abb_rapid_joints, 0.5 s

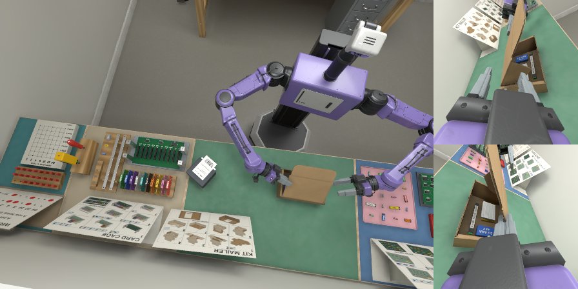R joints 89 47 84 95 -11 -43 -111, 556 -16 143, 11 95 -31, 73 14 67, 5. L joints 105 85 71 117 -21 -40 -98, 508 208 163, 42 -84 -34, -77 -13 -63, 59. Torso joints 640. Base. Camera 795 -285 1243, -27 -11 -96, -33 94 -2
T_ROB_R: MoveAbsJ [88.9,47.1,83.9,94.6,-11.0,-42.8,-110.9], vmax, fine, tool0;
T_ROB_R: g_MoveTo 4.7;
T_ROB_L: MoveAbsJ [104.7,85.5,71.4,117.5,-20.7,-40.3,-98.0], vmax, fine, tool0;
T_ROB_L: g_MoveTo 59.5;
Set_torso [639.5];
Set_base [0.0,0.0,0.0];

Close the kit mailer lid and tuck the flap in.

T_ROB_R: MoveAbsJ [88.6,47.2,84.0,94.4,-10.7,-43.0,-111.1], vmax, fine, tool0;
T_ROB_R: g_MoveTo 2.1;
T_ROB_L: MoveAbsJ [126.4,55.9,68.8,94.9,-23.2,-83.5,-22.5], vmax, fine, tool0;
